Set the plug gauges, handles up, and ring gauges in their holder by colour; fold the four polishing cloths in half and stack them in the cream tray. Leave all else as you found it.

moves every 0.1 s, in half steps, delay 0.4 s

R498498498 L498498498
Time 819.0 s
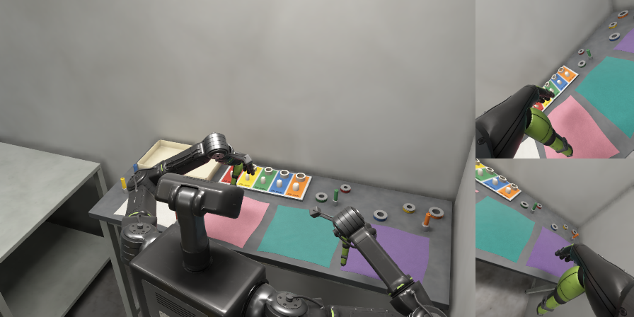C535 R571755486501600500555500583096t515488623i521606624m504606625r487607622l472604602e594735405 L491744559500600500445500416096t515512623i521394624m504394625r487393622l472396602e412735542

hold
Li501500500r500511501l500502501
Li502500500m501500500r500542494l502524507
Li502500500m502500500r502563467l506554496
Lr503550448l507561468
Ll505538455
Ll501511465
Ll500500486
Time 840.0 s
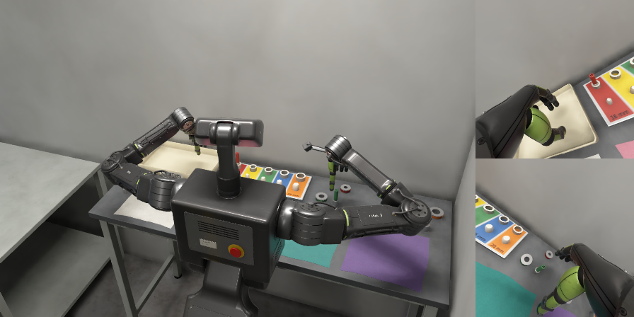C535 R573755572500600500535500594096t515488623i521606624m504606625r487607622l472604602e613735497 L443761635500600500477500403041t515481624i523425625m506425625r490460566l478460560e375737569

L411498473498492500500
L411498473500492502500e475420419
L411496473500492500500e485432422
L411496473500492500500
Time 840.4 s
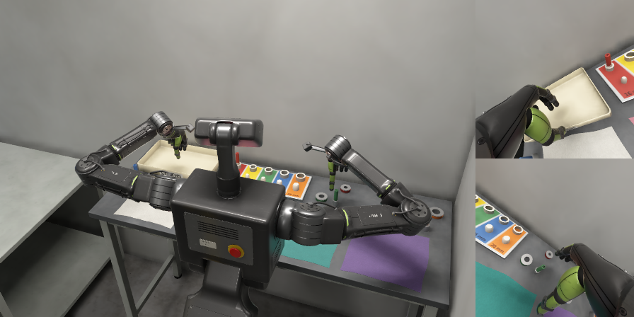C535 R573755572500600500535500593096t515488623i521606624m504606625r487607622l472604602e613735497 L423761629500600500483500401041t515481624i523425625m506425625r490460566l478460560e362722551

L409496473500492500500
L409500473500492500500
L413502473500492500500
L421512473500492502500
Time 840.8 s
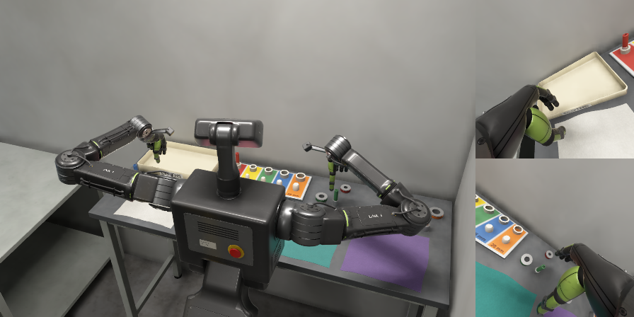C535 R573755572500600500535500593096t515488623i521606624m504606625r487607622l472604602e613735497 L406761624500600500488500401041t515481624i523425625m506425625r490460566l478460560e359710538

L433522475500494500500
L445528477500496500500
L459528479500496500500
L470522485
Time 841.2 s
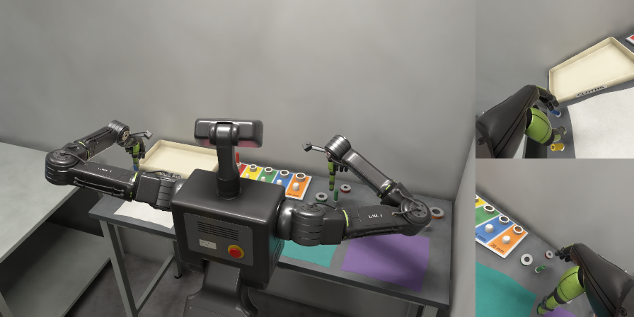C535 R573755572501600500535500594096t515488623i521606624m504606625r487607622l472604602e613735497 L386761618500600500494500400041t515481624i523425625m506425625r490460566l478460560e359700524

L480514488500498502500
L489506494
hold
L502498498
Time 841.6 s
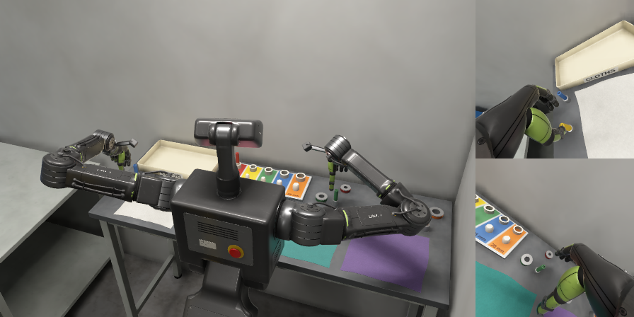C535 R573755572501600500535500594096t515488623i521606624m504606625r487607622l472604602e613735497 L372768613501600500499500400041t515481624i523425625m506425625r490460566l478460560e359698517

hold
hold
hold
L504498499
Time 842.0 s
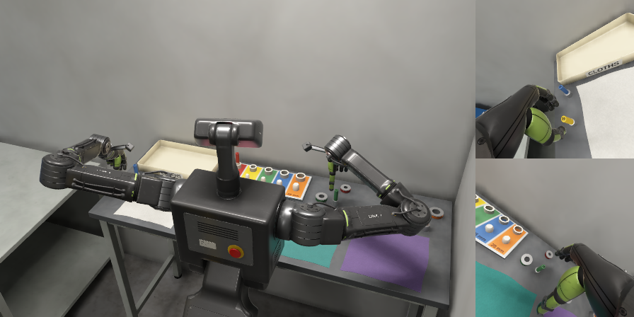C535 R573755572501600500535500593096t515488623i521606624m504606625r487607622l472604602e613735497 L370770612500600500499500400041t515481624i523425625m506425625r490460566l478460560e359698517

L506498501
L504496501
hold
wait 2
L500502498t500495500i500504500m500505500
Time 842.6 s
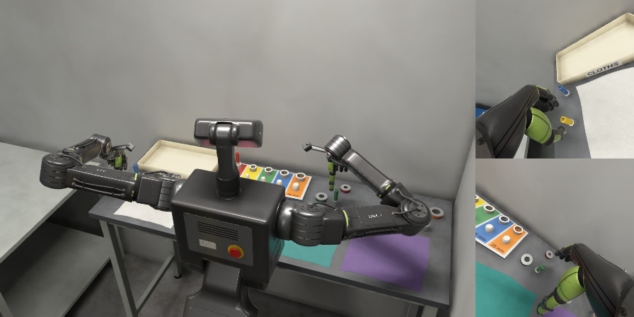C535 R573755572501600500535500593096t515488623i521606624m504606625r487607622l472604602e613735497 L371770612500600500499500400041t515481624i523425625m506425625r490460566l478460560e359698517

L500508498
L500514498
L500520498i500500501m500501500
L498526500t500493499i500502500m500503499r500500499l501500499
L500530500t500498500i500501500m500501500r500500501l501500500
L502528498500500498500t500493499i500504499m500504499r500500499l500500499
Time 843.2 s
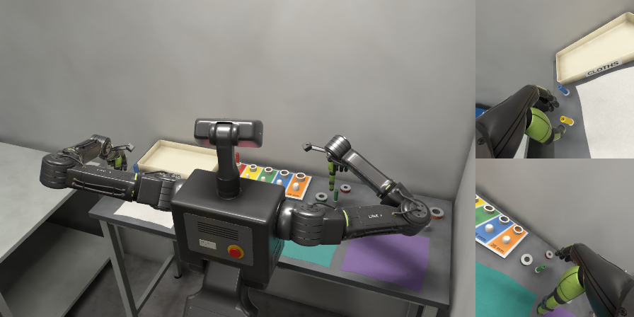C535 R573755572501600500535500593096t515488623i521606624m504606625r487607622l472604602e613735497 L370770612500600500499500400035t515478624i523428625m506429625r490460566l478460560e359698517

L502522498t500503501i500500501m500498501r500500501l500500501
L500514498i500500501
L500510498
hold
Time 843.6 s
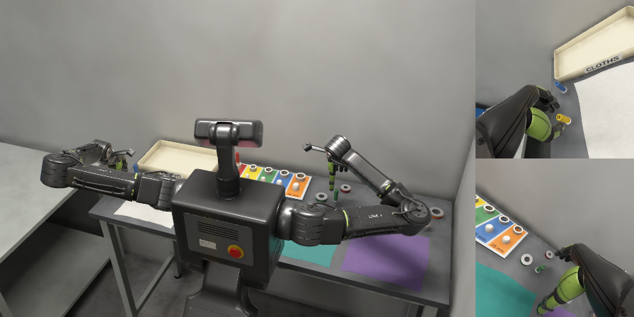C535 R573755572501600500535500594096t515488623i521606624m504606625r487607622l472604602e613735497 L370777612500600500499500400028t515473624i523430625m506432625r490460566l479460559e359700520

L502500500
hold
hold
Lt500494500i500507500m500506500
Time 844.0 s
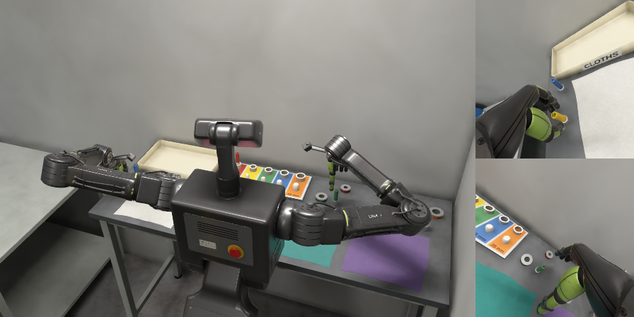C535 R573755572501600500535500593096t515488623i521606624m504606625r487607622l472604602e613735497 L370781612501600500499500400030t515475625i523430626m506430626r490460566l479461560e358700520

hold
Lt500494500i500508500m500506500
Lt500495500i500508500m500506500
Lt500495500i500507500m500506500
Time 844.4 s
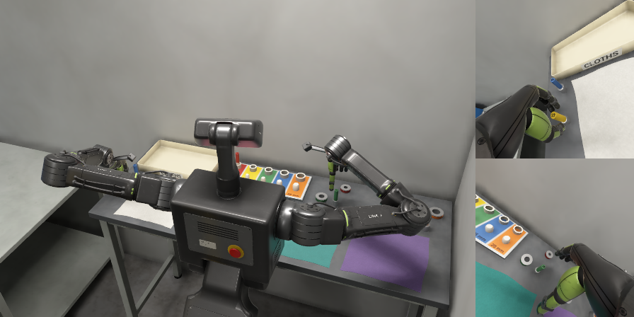C535 R573755572501600500535500593096t515488623i521606624m504606625r487607622l472604602e613735497 L370781612501600500499500400028t515475625i524432626m506431626r490460566l479460560e358700521

Lt500495500i500508499m500506500
Lt500495500i500508499m500506500
Lt500500499i500502499m500506499
Lt500493498i499504498m500502498r500500499l500500499
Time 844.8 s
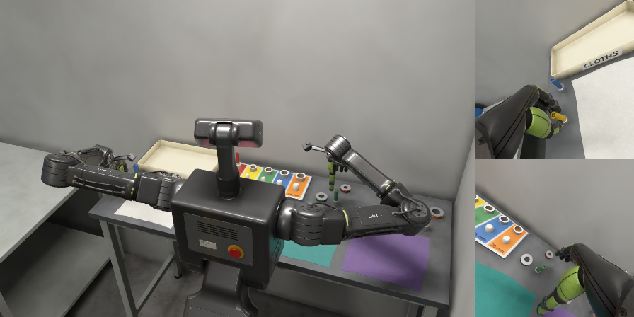C535 R573755572501600500535500593096t515488623i521606624m504606625r487607622l472604602e613735497 L370781612501600500499500400013t515468625i524441626m506438626r490460566l479460560e358700521

Lt501486495i498505497m500504497r500500497l500500498
Lt501484495i498506498l500500497
Lm500506498r500500497
Lt502487496m500506497r500500497l501499497
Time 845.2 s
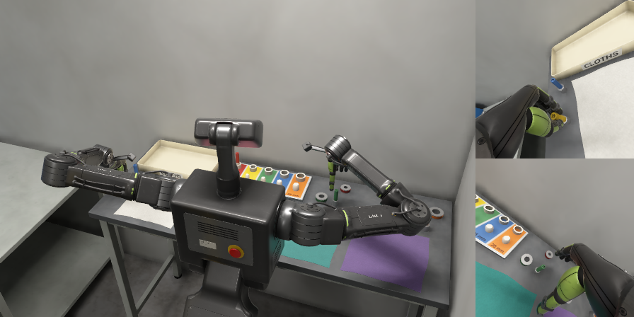C535 R573755572501600500535500593096t515488623i521606624m504606625r487607622l472604602e613735497 L370781612501600500499500400008t515468625i524446626m506444626r490460566l479460560e358700521

Li499508497r500500497
Lr500500497l501499498
L502494498r500500497l500500498
L502486498
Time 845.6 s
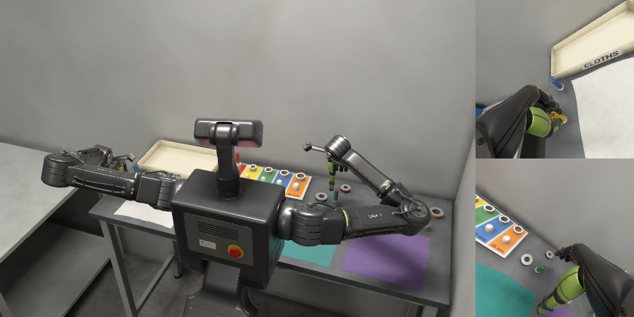C535 R573755572501600500535500593096t515488623i521606624m504606625r487607622l472604602e613735497 L370781612501600500499500400006t515465624i524445626m506442626r490460563l479460557e358700521

L502474498i498506498r500499497l500500498
L502458498
L502448498
L510442500t502486495i497507497m499507496r499499499l500499498
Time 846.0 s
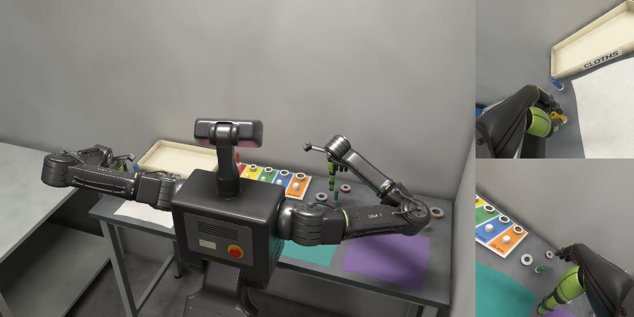C535 R573755572501600500535500593096t515488623i521606624m504606625r487607622l472604602e613735497 L370780612501600500499500400006t515465624i525446625m507443625r490460559l479460554e358700520

L524444500500502500500t502484495i497508497m499508497
L546460502500506500500t502482494i497509496m499509496r500498499e500500500
L568476503500506502500m500508496e498506512
L584488506500506500500t502483494e500502524
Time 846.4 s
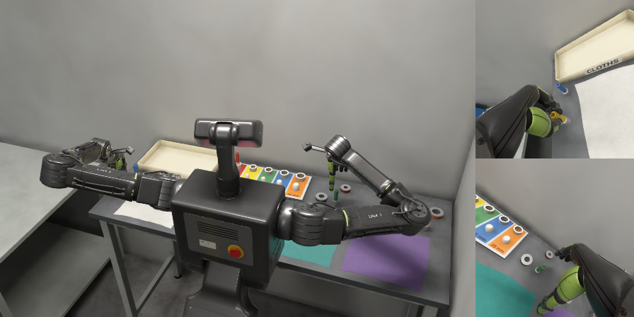C535 R573755572501600500535500593096t515488623i521606624m504606625r487607622l472604602e613735497 L370772612501600500499500400006t515465624i525446626m507442625r490459557l479459552e359698518

L590496507500508500500e499506532
L592498505500508500500
L592496505500508500500
L590496505500508500500
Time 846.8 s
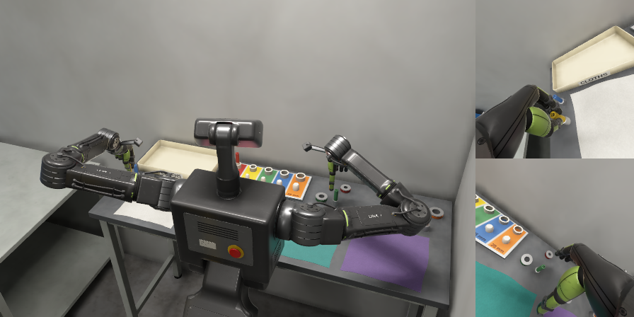C535 R573755572501600500535500593096t515488623i521606624m504606625r487607622l472604602e613735497 L382764613500600500496500400006t515464624i524445626m506443625r490457556l478458551e359698518

L590498505500508500500
L590496507500508500500
L590496505500508500500
L592496505500508498500
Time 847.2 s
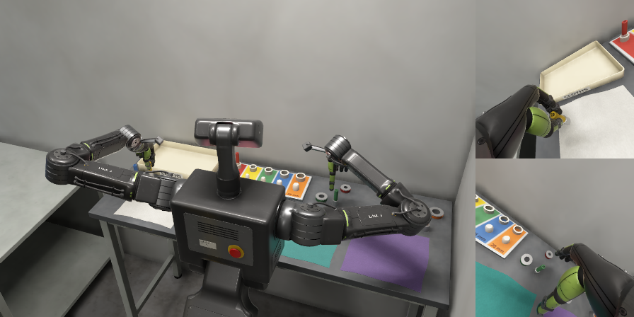C535 R573755572501600500535500593096t515488623i521606624m504606625r487607622l472604602e613735497 L402764614500600500490500401006t515464624i524445625m506443625r490457556l478458551e359701526

L590498505500508498500
L590498505502508500500
L590496505502508500500
L590496505500508500500e564582588
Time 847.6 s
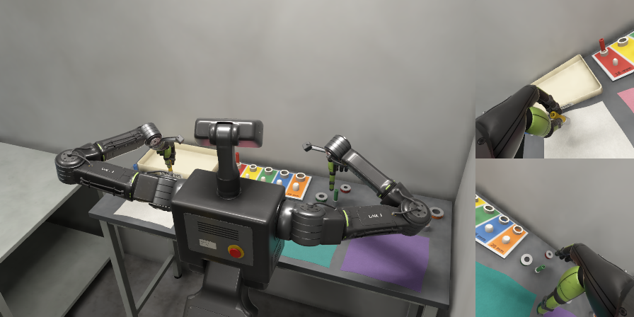C535 R573755572501600500535500593096t515488623i521606624m504606625r487607622l472604602e613735497 L421764616500600499484499401006t515464624i524445625m506443625r490457556l478458551e359711540

L590496505500508500500e575566584
L593496503500510500500e579552576
L591496503500510500500
L590496505502508500500
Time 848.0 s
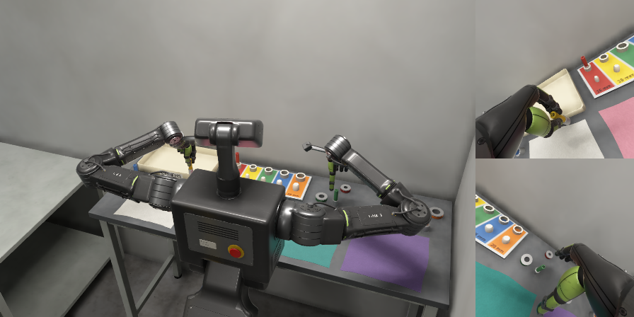C535 R573755572501600500535500593096t515488623i521606624m504606625r487607622l472604602e613735497 L441764618500600500478500403006t515464624i524445625m506443625r490457556l478458551e367731559

L590498505502508500500
L590498505500508500500
L588496507500508500500
L580498519
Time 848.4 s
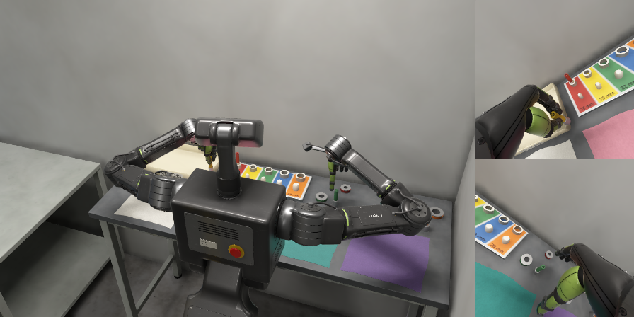C535 R573755572501600500535500594096t515488623i521606624m504606625r487607622l472604602e613735497 L461764620500600499471500404006t515464624i524445625m506443625r490457556l478458551e383743576

L573500535502504500500
L565500549
L559502561
L553504562500500498500
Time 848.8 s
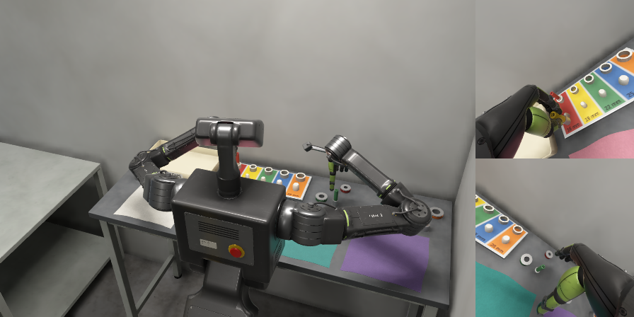C535 R573755572501600500535500593096t515488623i521606624m504606625r487607622l472604602e613735497 L483764623499600500466499406006t515464624i524445625m506443625r490457556l478458551e406748588

L544508554
L527520535
L512530516
L501530506
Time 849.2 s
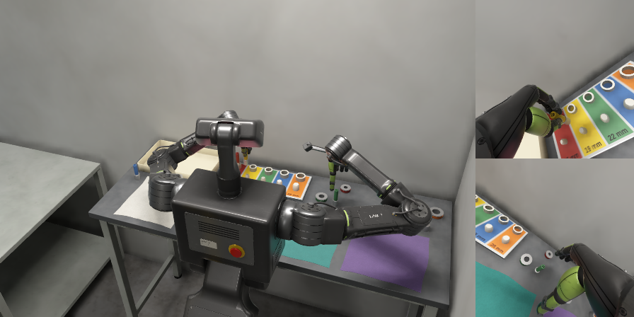C535 R573755572501600500535500593096t515488623i521606624m504606625r487607622l472604602e613735497 L495765634499600500465499407006t515464624i524445625m506443625r490457556l478458551e418747592

L498524502
L496514499e494502499
hold
hold
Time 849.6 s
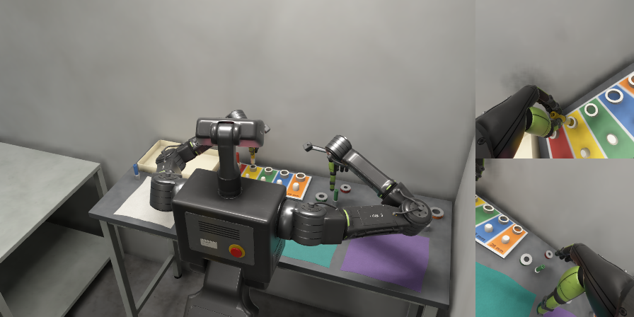C535 R573755572500600500535500593096t515488623i521606624m504606625r487607622l472604602e613735497 L501770640499600500464499407006t515464624i524445625m506443625r490457556l478458551e425748593

hold
hold
hold
L494496499
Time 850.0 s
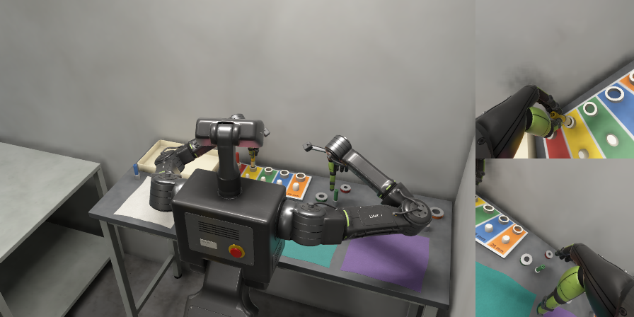C535 R573755572500600500535500593096t515488623i521606624m504606625r487607622l472604602e613735497 L501773641500600500465500406006t515464624i524445625m506443625r490457556l478458551e424749593

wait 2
L498498498
Lt501483494i499509497m499509496
hold
L498500498
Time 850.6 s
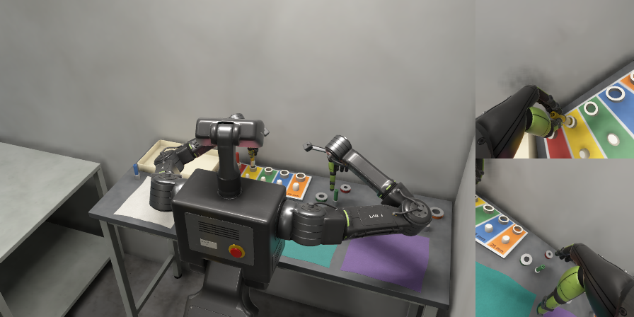C535 R573755572500600500535500593096t515488623i521606624m504606625r487607622l472604602e613735497 L500773641500600500465500406006t515464624i524445625m506443625r490457556l478458551e423749592

L500504498
L500506498
L500506498i497506498
L498506498
L498508500
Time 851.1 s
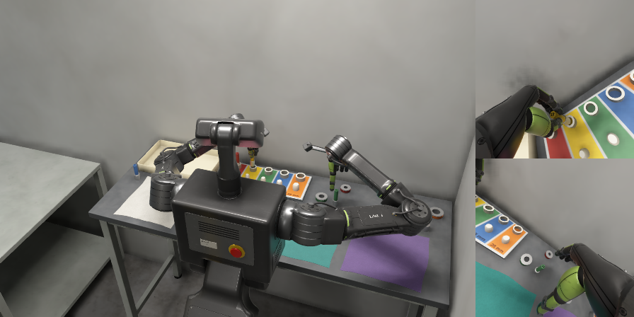C535 R573755572500600500535500594096t515488623i521606624m504606625r487607622l472604602e613735497 L500773641500600500465500406004t515464624i525447625m505442625r490457556l478458551e423749592

L498506500
L498506498
L498506498
L498506500
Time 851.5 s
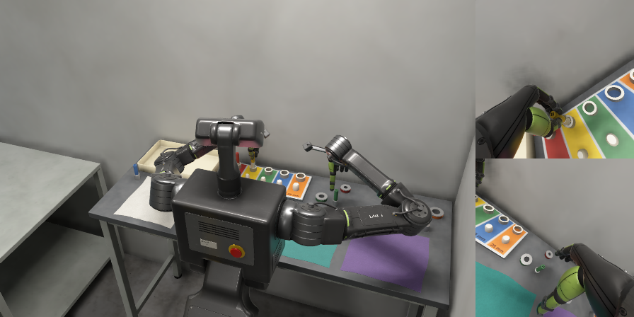C535 R573755572500600500535500594096t515488623i521606624m504606625r487607622l472604602e613735497 L500775641500600500465500407004t515464624i524446626m505442625r490457556l478458551e424750592

L498504500
L498506498i498508496
L498506498
L496506497
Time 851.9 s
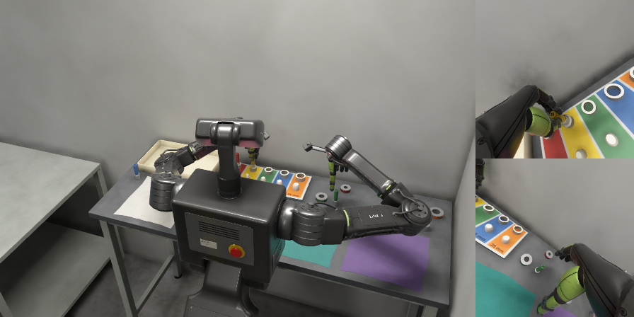C535 R573755572500600500535500593096t515488623i521606624m504606625r487607622l472604602e613735497 L501777641500600500464500407004t515464624i524446626m505442625r490457556l478458551e423752592

L496508499
L498498500
hold
hold
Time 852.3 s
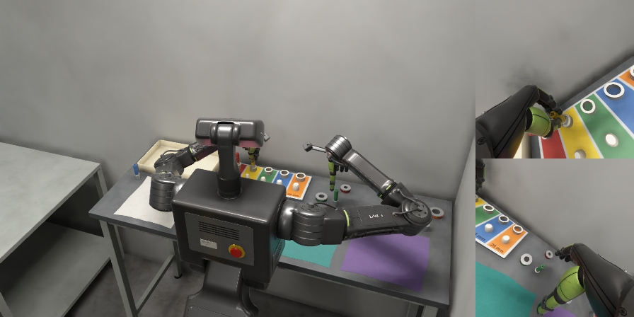C535 R573755572500600500535500593096t515488623i521606624m504606625r487607622l472604602e613735497 L501778641500600500464500407004t515464624i524446625m505442625r490457556l478458551e423752591

hold
L498498498
hold
Lt501489497i499505499m500507497
